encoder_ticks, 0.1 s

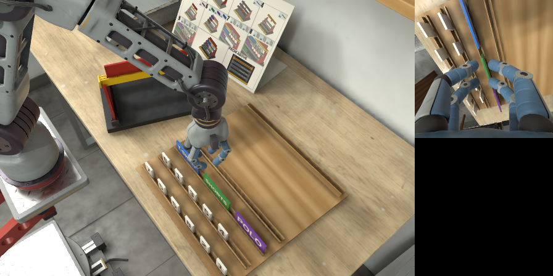R joints 44 20 110 0 51 -25, 639 -341 138, -1 1 -100, 95 -32 -1, 15, tips 18 -16 147, 18 15 147, -18 15 147, -18 -15 147. Torso joints 413. Base. Camera 332 -745 900, 36 47 -80, 79 -61 0
2543,2273,3298,2048,2626,1764,15,18,-16,147,18,15,147,-18,15,147,-18,-15,147,413,0,0,2048

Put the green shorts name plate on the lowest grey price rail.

2569,2313,3283,2048,2598,1636,15,18,-15,147,18,16,147,-18,16,146,-18,-15,147,413,0,0,2048
